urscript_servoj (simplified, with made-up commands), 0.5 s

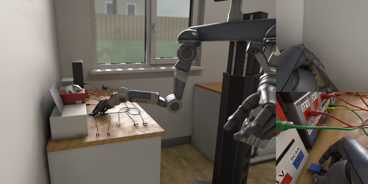R joints 58 16 -23 82 -29 -50 104, 461 -605 773, 68 -27 -68, -37 -93 0, 14, tips 16 27 125, 16 68 126, 6 44 72, -10 41 65, -22 39 59. L joints -1 27 20 122 4 -91 47, 526 265 995, 56 -47 -68, -65 -76 -1, 18, tips 15 -24 124, 15 -71 125, 6 -43 74, -10 -40 66, -21 -39 60. Torso joints 522. Base. Camera 934 437 1175, -60 -76 -23, -79 62 0
right: servoj([1.0130, 0.2857, -0.3953, 1.4285, -0.5054, -0.8752, 1.8123])
right: rq_move(218)
right: set_thumb([0.016, 0.027, 0.125])
right: set_index([0.016, 0.068, 0.126])
right: set_middle([0.006, 0.044, 0.072])
right: set_ring([-0.010, 0.041, 0.065])
right: set_little([-0.022, 0.039, 0.059])
left: servoj([-0.0156, 0.4726, 0.3476, 2.1210, 0.0781, -1.5938, 0.8167])
left: rq_move(206)
left: set_thumb([0.015, -0.024, 0.124])
left: set_index([0.015, -0.071, 0.125])
left: set_middle([0.006, -0.043, 0.074])
left: set_ring([-0.010, -0.040, 0.066])
left: set_little([-0.021, -0.039, 0.060])
set_torso([0.522])
set_base([0.000, 0.000, 0.0000])

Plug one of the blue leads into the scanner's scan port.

right: servoj([1.0340, 0.2484, -0.3882, 1.4676, -0.4898, -0.8618, 1.7701])
right: rq_move(219)
right: set_thumb([0.015, 0.027, 0.124])
right: set_index([0.015, 0.067, 0.126])
right: set_middle([0.006, 0.044, 0.074])
right: set_ring([-0.010, 0.040, 0.066])
right: set_little([-0.021, 0.039, 0.059])
left: set_middle([0.006, -0.044, 0.074])
left: set_ring([-0.010, -0.040, 0.065])
set_base([0.000, 0.000, -0.0001])
